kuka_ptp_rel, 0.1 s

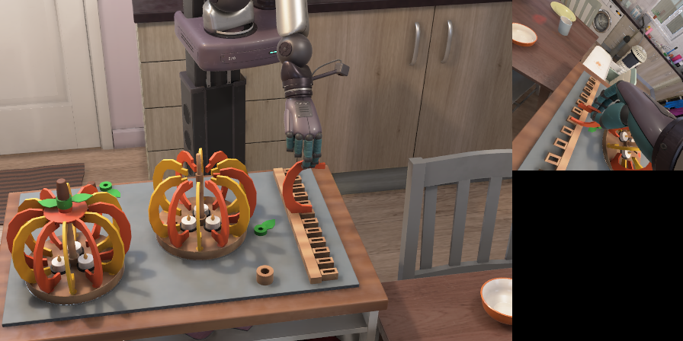R joints -16 36 -18 112 -31 -2 47, 570 -5 168, 0 0 -100, 98 -21 0, 2, tips 16 41 124, 22 58 125, 4 58 127, -10 40 66, -22 39 59. Torso joints 820. Base. Camera 1829 -633 1076, -77 31 -56, 37 93 1

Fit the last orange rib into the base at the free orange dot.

PTP_REL {A1 -2.66, A2 -0.39, A3 -2.94, A4 0.89, A5 0.95, A6 -1.48, A7 -0.04}
GRIP(0.0)
